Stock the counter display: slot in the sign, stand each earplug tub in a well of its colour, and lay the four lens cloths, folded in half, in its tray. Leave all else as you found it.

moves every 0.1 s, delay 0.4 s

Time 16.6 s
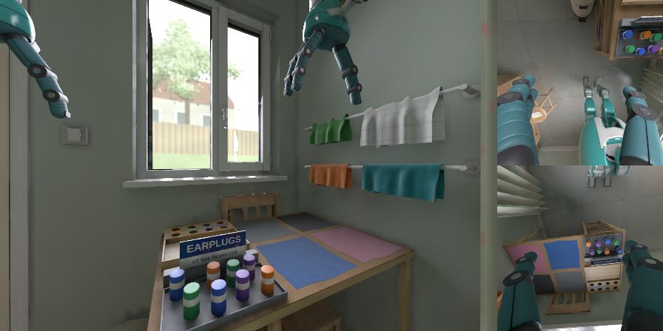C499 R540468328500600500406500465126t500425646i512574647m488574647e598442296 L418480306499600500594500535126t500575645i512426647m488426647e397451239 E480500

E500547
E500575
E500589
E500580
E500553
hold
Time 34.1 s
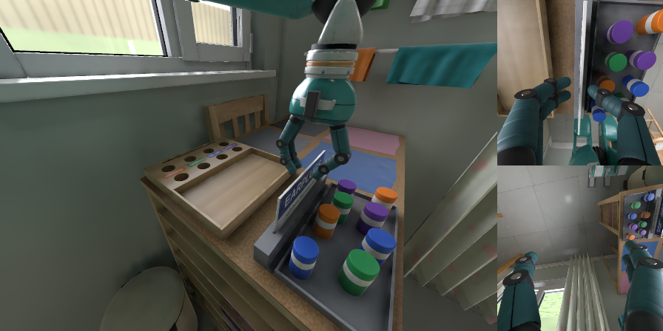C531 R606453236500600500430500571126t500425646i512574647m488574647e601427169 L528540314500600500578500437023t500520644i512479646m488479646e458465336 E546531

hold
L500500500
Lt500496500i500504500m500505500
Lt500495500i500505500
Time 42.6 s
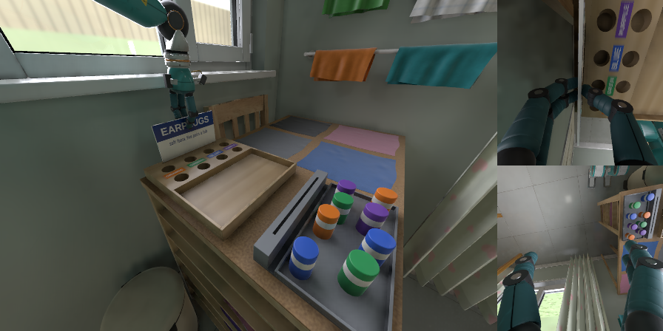C531 R606453236500600500430500571126t500425646i512574647m488574647e601427169 L455537374495600503576506435000t500508645i512493646m488493647e405451325 E546531

L500503500
L500504500
L500504500
L500505500
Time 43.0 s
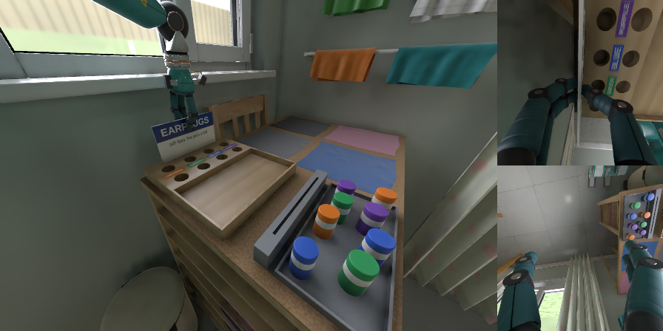C531 R606453236500600500430500571126t500425646i512574647m488574647e601427169 L455538374495600503576506435000t500508645i512493646m488493647e405451325 E546531

L500505500
L500504500
hold
hold
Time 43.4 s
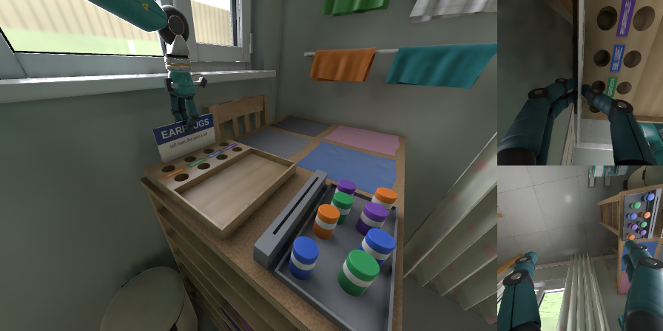C531 R606453236500600500430500571126t500425646i512574647m488574647e601427169 L455540374495600503576506435000t500508645i512493646m488493647e406452325 E546531

L500500500
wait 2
L500501500
L500503500
L500504500
L500504500
L500504500
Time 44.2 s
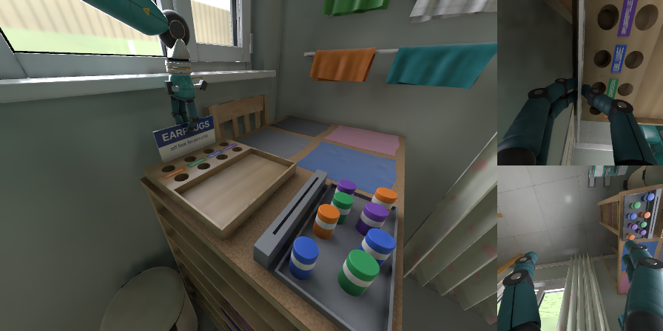C531 R606453236500600500430500571126t500425646i512574647m488574647e601427169 L455541374495600503576506435000t500508645i512493646m488493647e406453326 E546531

L500504500
L500504500
L500504500
hold
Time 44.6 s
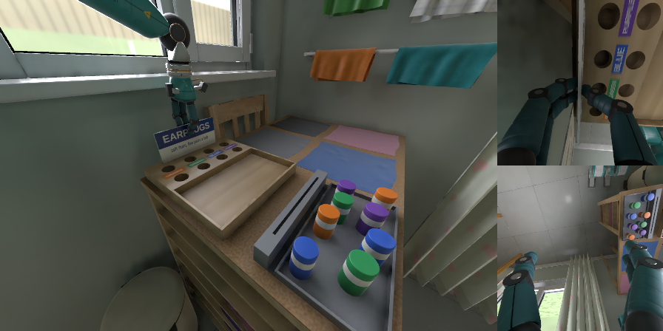C531 R606453236500600500430500571126t500425646i512574647m488574647e601427169 L455543374495600503576506435000t500508645i512493646m488493647e406453326 E546531

L500505500
hold
hold
L500504500t500488494i500509496m500510496
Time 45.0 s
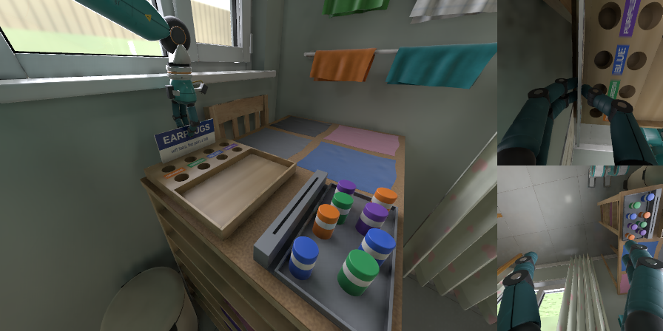C531 R606453236500600500430500571126t500425646i512574647m488574647e601427170 L455544374495600503576506436000t500508645i512492646m488493647e407454326 E546531

L500503500t500496498i500503499m500504499
L500502500t500501500i500499500m500499500
L500501500t500502500i500498500m500498500
Lt500503500i500497500m500497500
Lt500504500i500496500m500496500
Lt500512500i500488500m500487499
Lt500519500i500481500m500480499
hold
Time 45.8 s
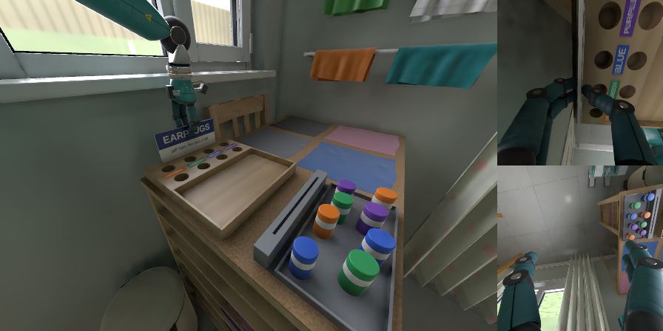C531 R606453236500600500430500571126t500425646i512574647m488574647e601427170 L455544374495600503576506436002t500510645i512491646m488492647e407454326 E546531

Lm500490500
hold
L500498500
L500492500
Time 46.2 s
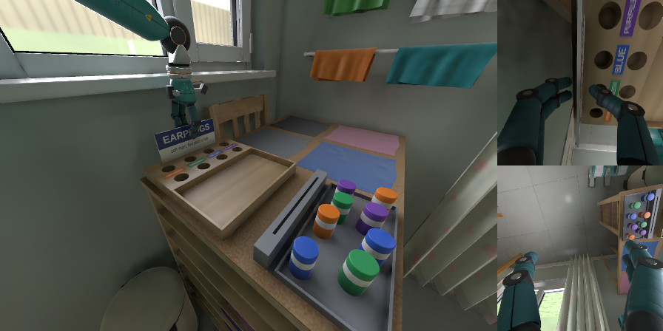C531 R606453236500600500430500571126t500425646i512574647m488574647e601427169 L455544374495600503576506435032t500526646i512476646m488477646e407454326 E546531

L500484499
L502475498
L506470495500501500500
L515474484499502500500
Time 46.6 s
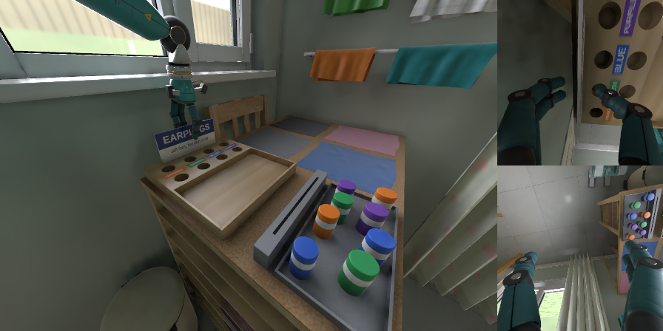C531 R606453236500600500430500571126t500425646i512574647m488574647e601427169 L455543374495600503576506435044t500531645i512470646m488471646e407454326 E546531

L523481474499504500500
L526492467499508500500
L527500464499510500500
L527503463499511500500
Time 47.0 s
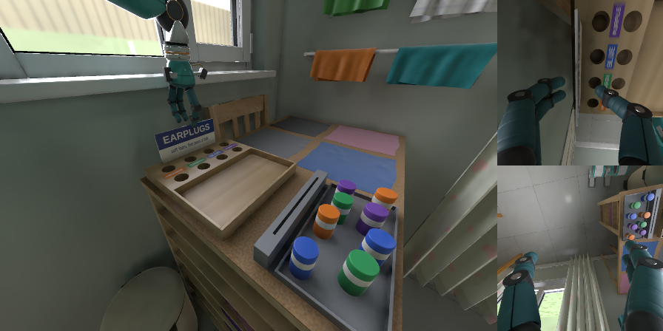C531 R606453236500600500430500571126t500425646i512574647m488574647e601427169 L457532372495600503575506435044t500531645i512470646m488471646e405450324 E546531

L527503463499511500500
L527504463499511499500e513501507
L527504463499511499500
L527503463499511499500
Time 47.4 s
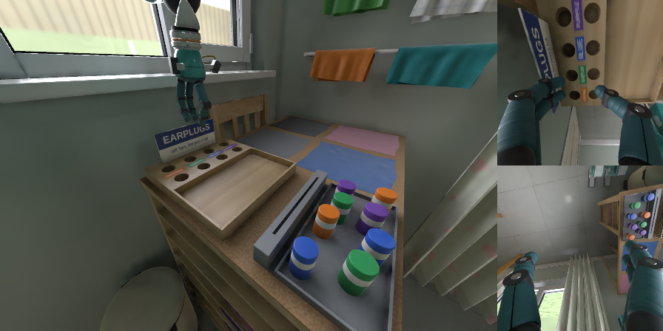C531 R606453236500600500430500571126t500425646i512574647m488574647e601427169 L469529357495600503567505426044t500531645i512470646m488471646e405449324 E546531

L526502463499511499500
L527503463499512500500
L527504463498512500500
L527504463498511499500
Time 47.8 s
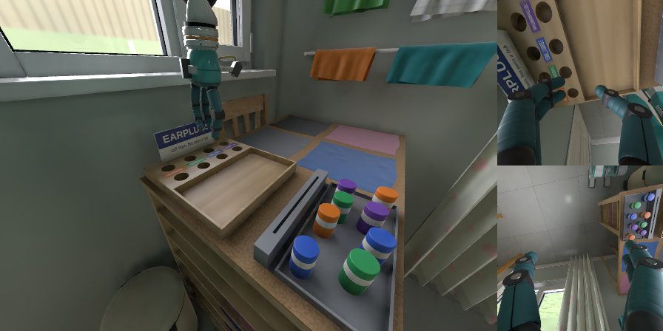C531 R606453236500600500430500571126t500425646i512574647m488574647e601427170 L481530341496600503553505415044t500531645i512470646m488471646e410449327 E546531

L527503463499511499500e532507510
L526503463499511500500
L526503463499511500500
L527503463499511499500
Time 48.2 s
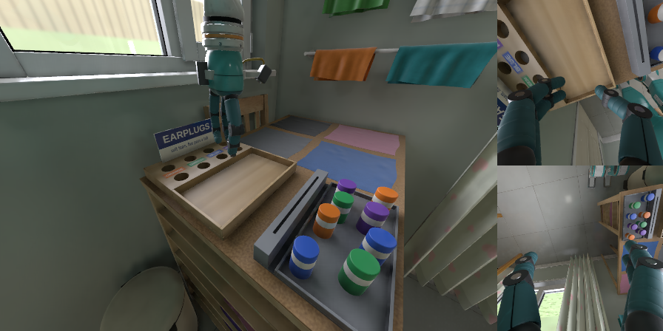C531 R606453236500600500430500571126t500425646i512574647m488574647e601427170 L491531326497600502539503408044t500531645i512470646m488471646e420453332 E546531

L527503464499511499500
L527503464499512499500
L527504464499512499500e545508497
L525507466499511499500e543508494
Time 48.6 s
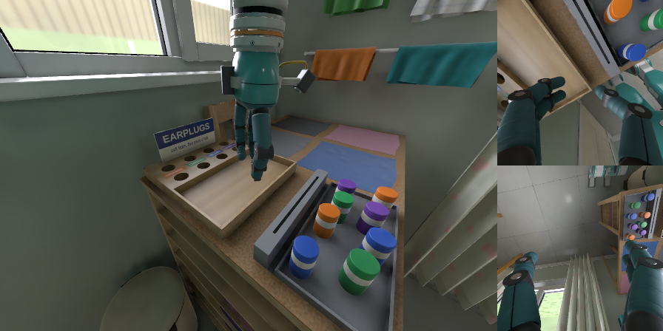C531 R606453236500600500430500571126t500425646i512574647m488574647e601427170 L505532307498600502521502402044t500531645i512470646m488471646e436457336 E546531

L521512470499509499500
L513519481499505500500
L505524492500502500500
L501521498
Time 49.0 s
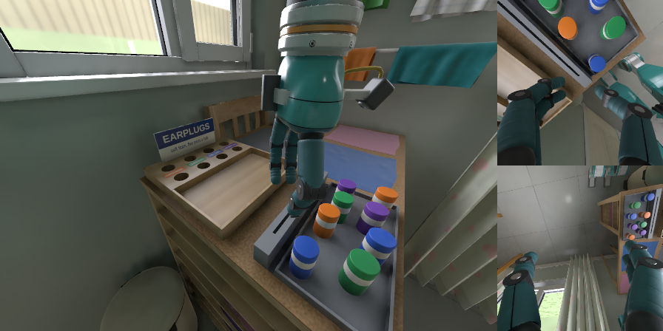C531 R606453236500600500430500571126t500425646i512574647m488574647e601427170 L517534291500600501503501400044t500531645i512470646m488471646e455462337 E546531

L500515500
L499508500
hold
L500500501
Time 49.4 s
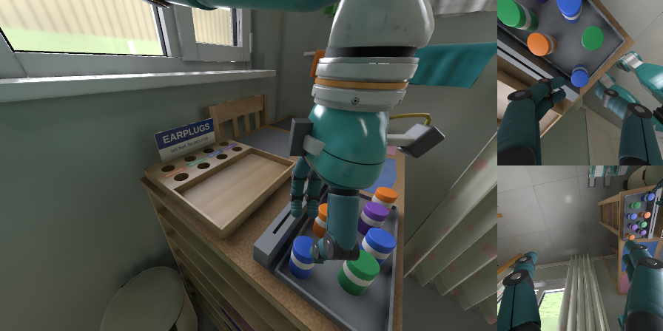C531 R606453236500600500430500571126t500425646i512574647m488574647e601427170 L522543284500600500496500400044t500531645i512470646m488471646e467469334 E546531

hold
hold
L501503500
L501506500
L501509499
